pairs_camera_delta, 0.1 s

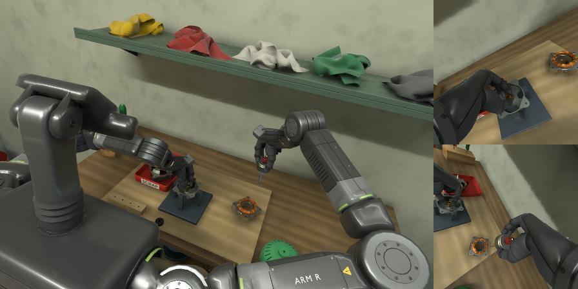R 143 58 760, -12 82 56, -23 -57 79, 35, tips 14 20 125, 23 69 125, 7 71 126, -10 43 56, -22 42 50. L -104 139 860, 12 87 48, -36 49 -79, 6, tips 15 -34 124, 24 -55 126, 6 -55 125, -10 -43 56, -22 -42 51. Base. Camera 711, 11 -82 -56

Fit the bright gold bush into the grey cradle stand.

R: position x=+0 y=-1 z=+0 grip=-15 thumb thumb_x=+2 thumb_y=+24 thumb_z=-6 index index_x=-1 index_y=-12 index_z=-3 middle middle_x=+0 middle_y=-12 middle_z=-4 ring ring_x=+0 ring_y=-1 ring_z=+0 little little_x=+0 little_y=+0 little_z=+0 | L: position x=+0 y=+3 z=+3 rotation rx=-0.6 ry=+0.4 rz=-0.8 grip=-6 thumb thumb_x=+3 thumb_y=-16 thumb_z=-5 index index_x=-3 index_y=+12 index_z=-5 middle middle_x=-1 middle_y=+5 middle_z=-3 ring ring_x=+0 ring_y=+0 ring_z=+0 little little_x=+0 little_y=+0 little_z=+0 | base forward=+0 left=+0 turn_left=+0.0
